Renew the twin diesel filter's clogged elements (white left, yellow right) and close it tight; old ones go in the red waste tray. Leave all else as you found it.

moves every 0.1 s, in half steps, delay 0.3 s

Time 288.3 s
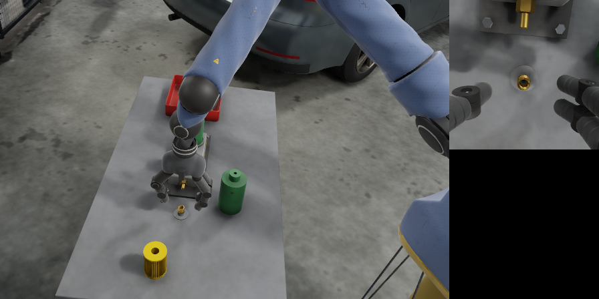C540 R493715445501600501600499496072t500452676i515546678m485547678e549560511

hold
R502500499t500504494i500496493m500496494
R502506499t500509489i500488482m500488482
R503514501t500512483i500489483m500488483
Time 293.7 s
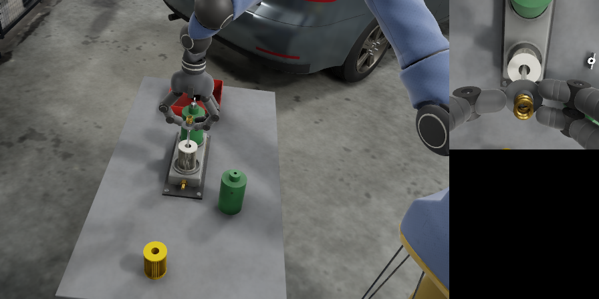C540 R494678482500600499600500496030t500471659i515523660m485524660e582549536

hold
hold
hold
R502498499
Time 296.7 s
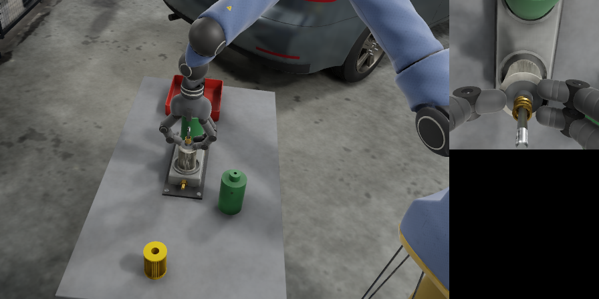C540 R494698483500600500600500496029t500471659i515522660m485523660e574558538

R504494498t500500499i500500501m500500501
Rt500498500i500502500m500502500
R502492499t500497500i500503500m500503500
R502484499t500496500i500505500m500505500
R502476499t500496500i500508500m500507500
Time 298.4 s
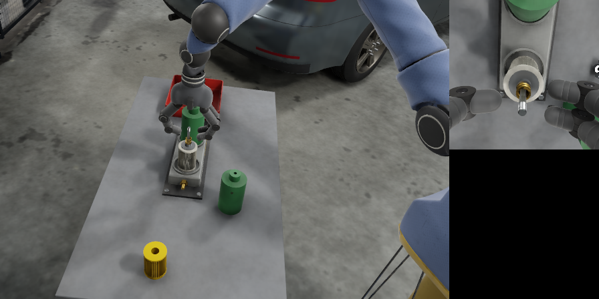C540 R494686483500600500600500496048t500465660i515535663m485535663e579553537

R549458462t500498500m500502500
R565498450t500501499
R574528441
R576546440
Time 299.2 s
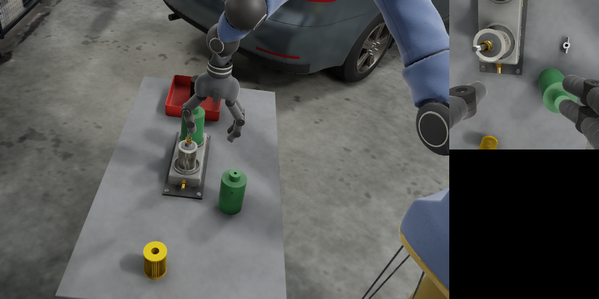C540 R512674470500600500600500496084t500446677i515553678m485553678e588546538

R541538470
R525520482
hold
hold
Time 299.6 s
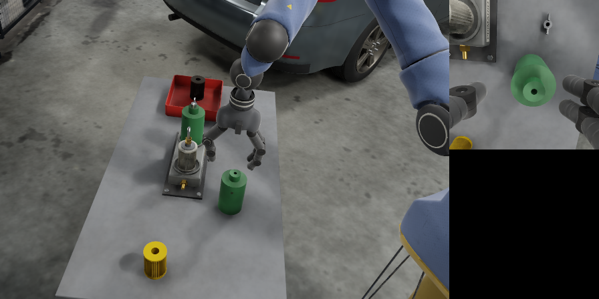C540 R526687459500600501600500497084t500446677i515553678m485553678e583550538

hold
R502528499
R501558497
R499568498
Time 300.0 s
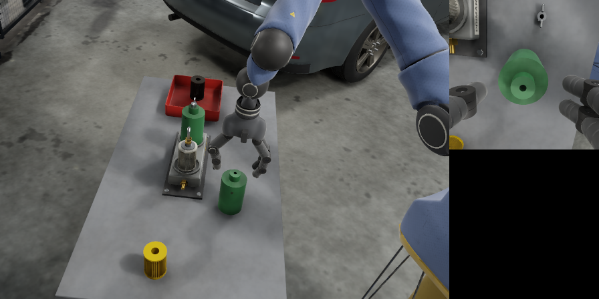C540 R529690457500600500600500497084t500446677i515553678m485553678e581552538

R499558498
R504532500
R506508499
R504496498
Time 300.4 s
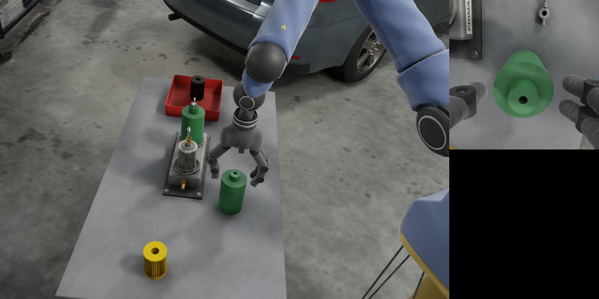C540 R528700457501600500600499497084t500446677i515553678m485553678e575556537

hold
hold
hold
hold
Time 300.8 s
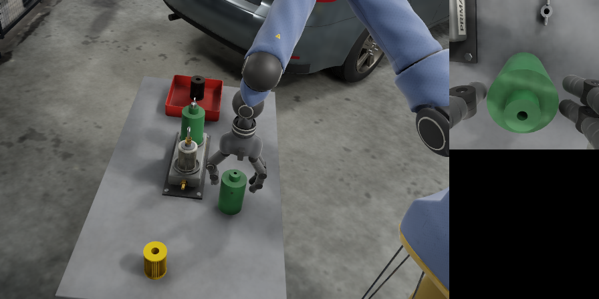C540 R529705457500600500600500497084t500446677i515553678m485553678e573559537

R501498497
hold
hold
hold
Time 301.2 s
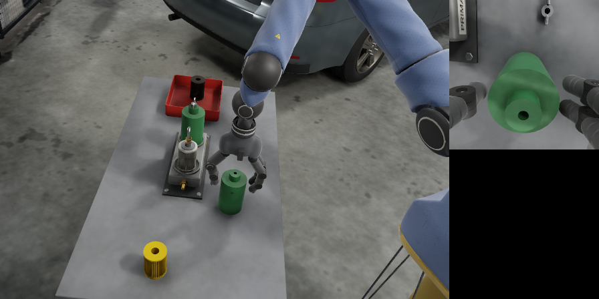C540 R528705457500600500600500497084t500446677i515553678m485553678e572559537

Rt500508497i500492497m500491497
Rt500512491i500488491m500488491
Rt500512489i500488489m500487489
Rt500505494i500494492m500494492
Rt500503501i500498502m500499502
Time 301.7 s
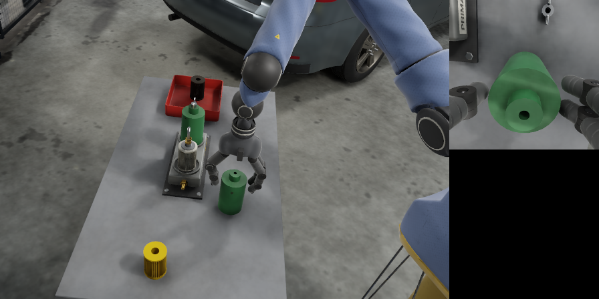C540 R528705457500600500600500497076t500450675i515549677m485548676e572559537

Rt500509502i500495504m500496504
Rt500515500i500491503m500492503
Rt500515498i500489500m500489500
R502484499t500515496i500488497m500489497e508494503
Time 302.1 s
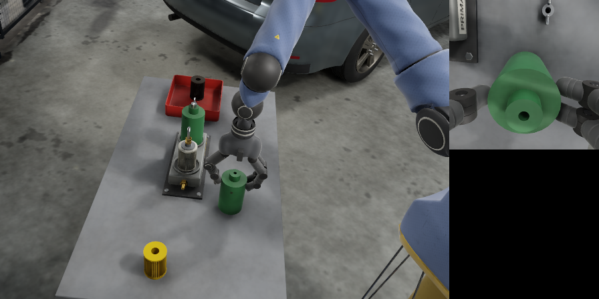C540 R528705457500600500600500497066t500455670i515543671m485543670e572559537

R502458499e524480504
R502426499
R499400503i500489497
R493392508
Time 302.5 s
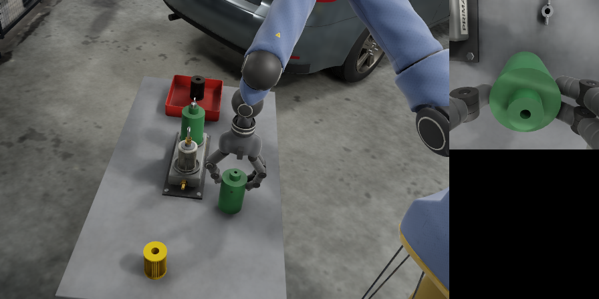C540 R528703457500600500600500497063t500456671i515542673m485542672e573558537

R485392511
R477396517
R467400524
R460408532
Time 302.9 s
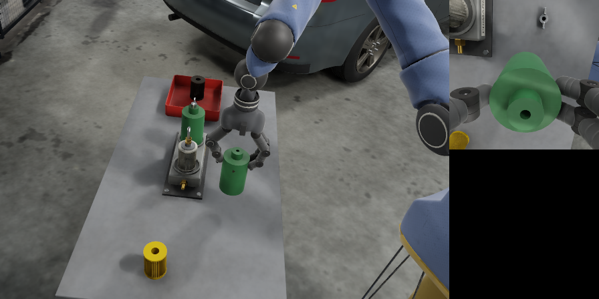C540 R527683458500600499600500497063t500457671i515542672m485542672e584549538

R452414540
R444426546
R436436552503502501500
R429452555
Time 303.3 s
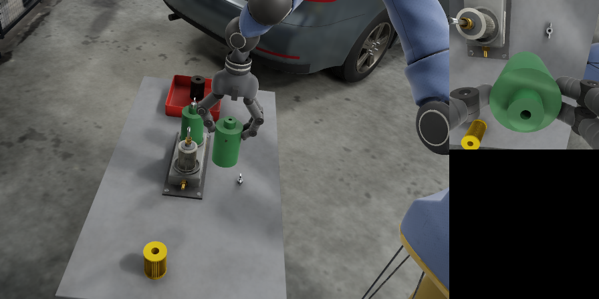C540 R519662464500600499600500497063t500457671i515543672m485542672e594542538

R426468559
R437490554
R452510540
R475518523
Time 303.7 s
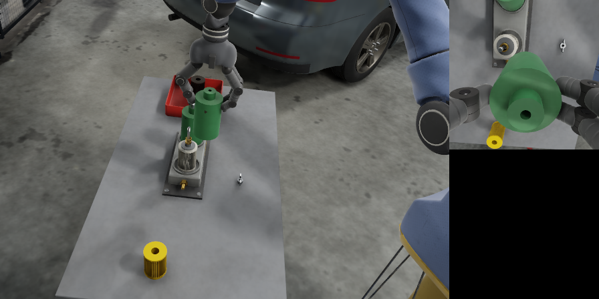C540 R504651476500600499600500496063t500457671i515543672m485542672e596537534

R493508508
hold
hold
hold
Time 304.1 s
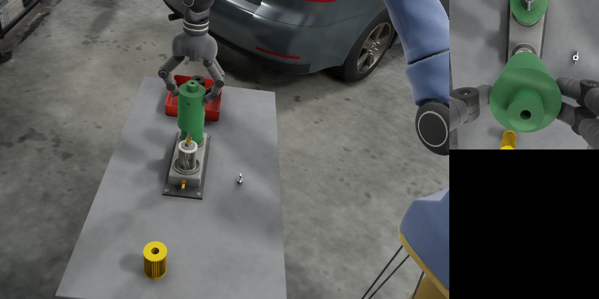C540 R494653484501600499600499496063t500457671i515543672m485542672e591537531

R502496499
R502500499
R501522497
R500550496
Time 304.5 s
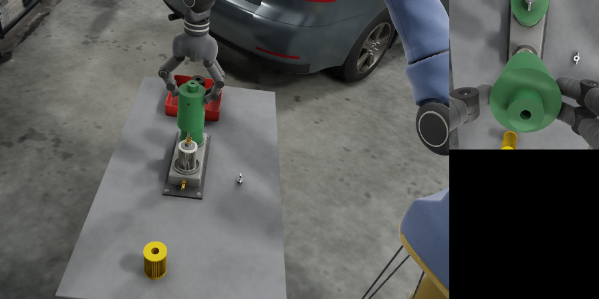C540 R494653483500600500600500496063t500457671i515543672m485542672e591537531

R501570497
R502578499
R504582498
R505582497
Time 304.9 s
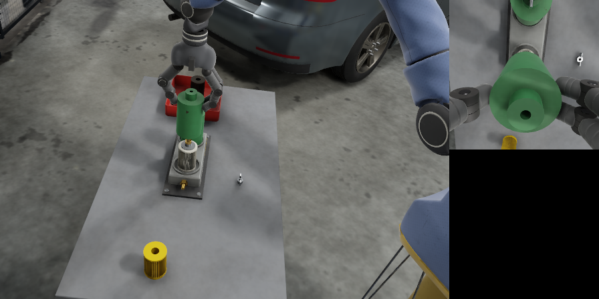C540 R494661483500600500600500496063t500457671i515543672m485542672e589540532

R504580498
R504576498
R504560498
R504536498
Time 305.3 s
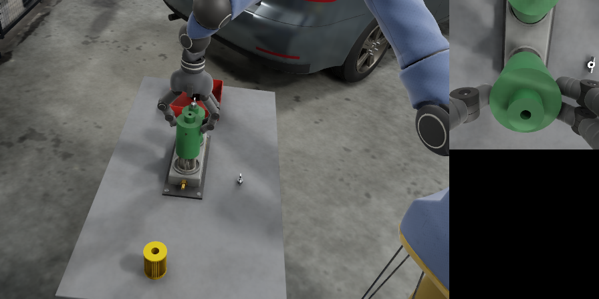C540 R494680483500600500600500496063t500457671i515543672m485542672e582549536

R504514498
hold
hold
hold
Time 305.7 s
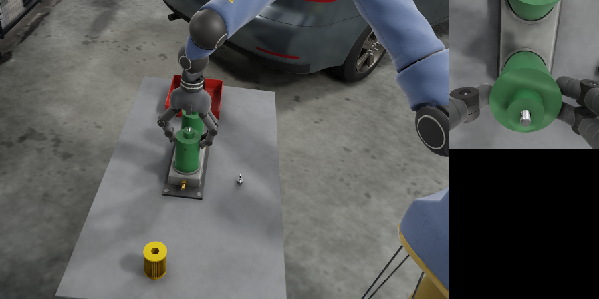C540 R494692483500600500600500496063t500457671i515543672m485542672e576556538

R502498499t500510497i500491498m500492498
Rt500504499i500497499m500497499
Rt500499501i500501501m500501501
Rt500498504i500502504m500502504
Rt500498506i500503506m500502506
Rt500497505i500504505m500504505
Rt500494503i500505503m500506503
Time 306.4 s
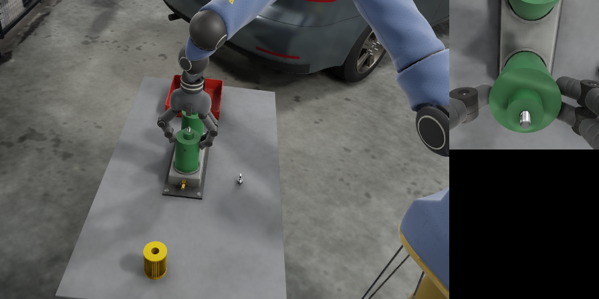C540 R494692483500600500600500496065t500455671i515543672m485543671e576556538

hold
Rt500497500i500502500
Rm500501500
R504490498
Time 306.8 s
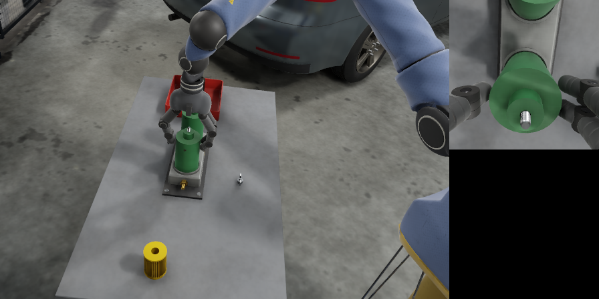C540 R494693483500600500600500496074t500451677i515548678m485548678e576556538

R504466498
R502436499
R502410499
R506394499
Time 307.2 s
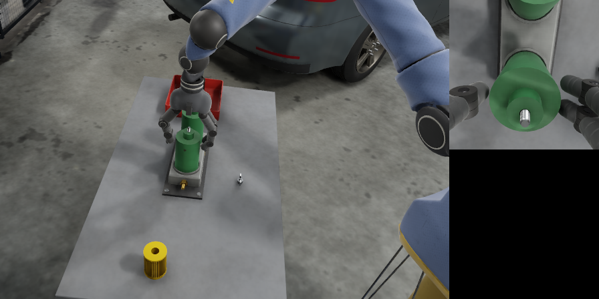C540 R494691483500600500600500496079t500448677i515550678m485550678e576556538

R523402498
R545418497
R575446496e558478515
R597474495
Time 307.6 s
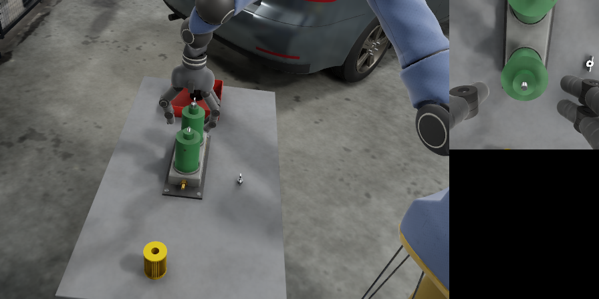C540 R494672483499600500600501496079t500448677i515550678m485550678e584548536

R603510494
R599540496
R586564495
R572580493
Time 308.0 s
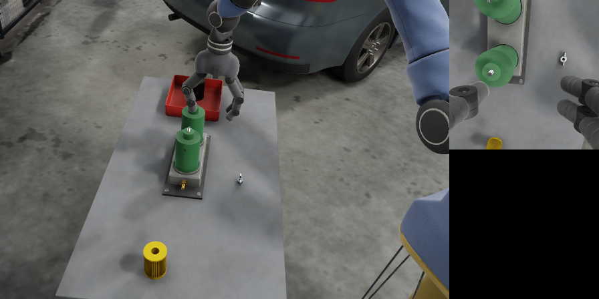C540 R511663483499600500600501496080t500448677i515550678m485550678e598543541

R557592495
R547598496
R538602496e468558526
R530604497e461560520
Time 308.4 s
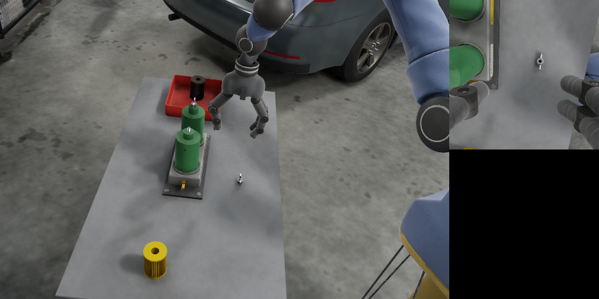C540 R528678482499600500600501496080t500448677i515550678m485550678e604551550

R521604497
R514602498
R509586500
R506562499
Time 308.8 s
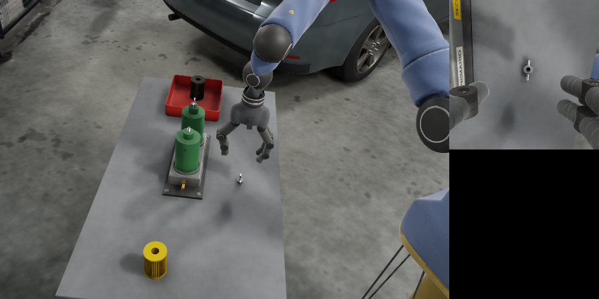C540 R535702482500600500600500496080t500448677i515550678m485550678e597563556

R505532497
hold
hold
hold
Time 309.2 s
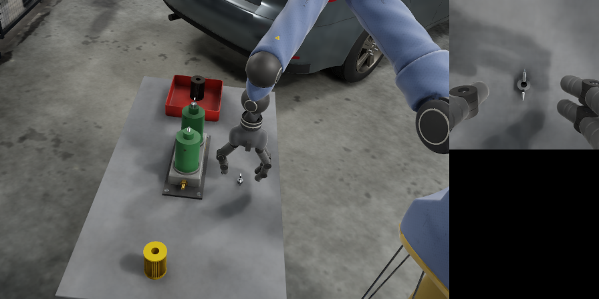C540 R537719482500600500600500496080t500448677i515550678m485550678e589577559

R502504499t500504499i500496499m500496499
R500508500t500510491i500488488m500488488
R501510497t500512487i500488487m500488487
R501510497t500512484i500488485m500487485
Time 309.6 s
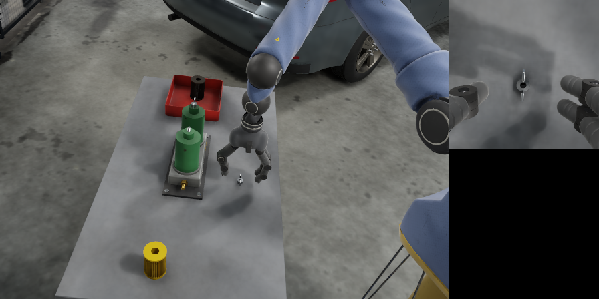C540 R537719482500600500600500496079t500448677i515550678m485550678e589578559

R502510499t500510489i500490491m500489491
R502510499t500507494i500489495m500489495
R502510499t500504498
R502510499t500503500
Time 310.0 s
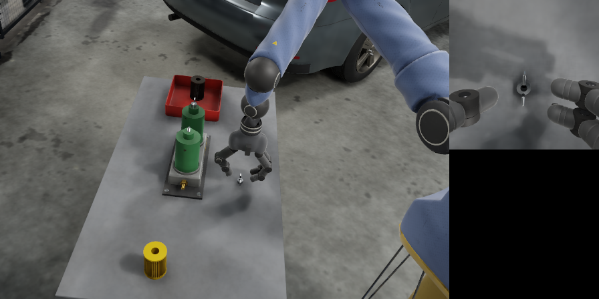C540 R536722482500600500600500496049t500463662i515535663m485535663e587580560

R502510499t500503500
R502510499t500494503i500498499
R502510499t500501499i500497499m500497499
R503510497t500502499i500499500m500499500
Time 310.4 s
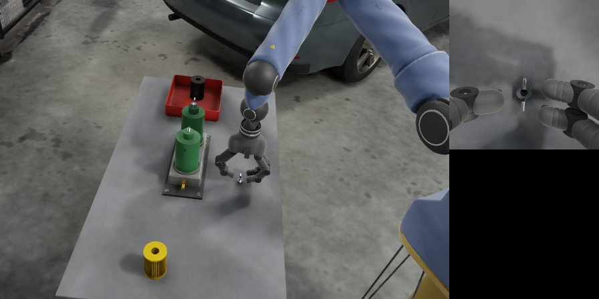C540 R536725482500600500600500496035t500469658i515526660m485526660e586583560

R503510497t500507497i500498499m500498499e493512499
R502510499t500504500i500501500m500501500e496508500
R502510499
R504508498i500502501
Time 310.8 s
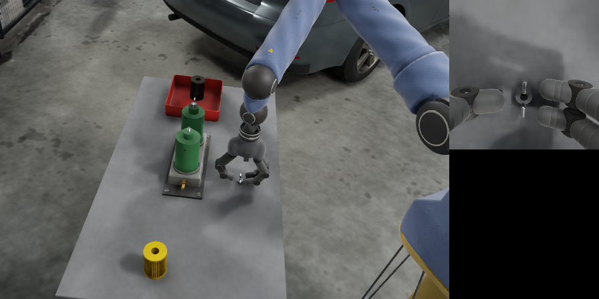C540 R536728482500600500600500496032t500470658i515524660m485524660e585586561

hold
Rm500501501
hold
hold
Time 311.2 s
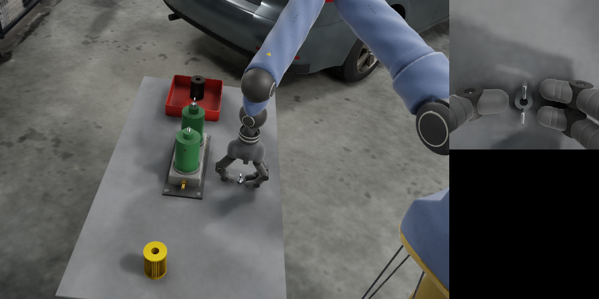C540 R536730482500600500600500496029t500473659i515525660m485525659e584587560

Rt500505500i500496501m500496501
hold
Rt500505500i500495500m500495500
Rt500503500i500495500m500495500
Rt500503500i500495500m500495500
Ri500495500m500495500
Rt500503500i500495500m500495500
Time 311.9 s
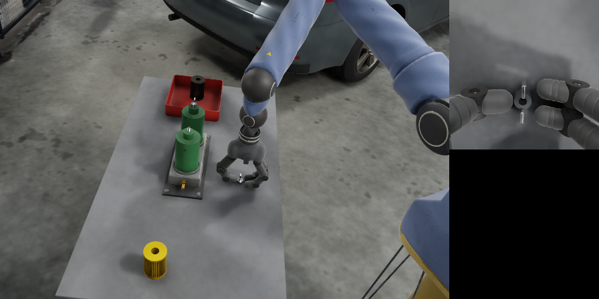C540 R537730482500600500600500496021t500478659i515521660m485521660e584587560

Rt500504500i500495500m500495500
Rt500504500i500496500m500496500
Rt500501500i500495500m500496500
Rt500500499i500499500m500499500
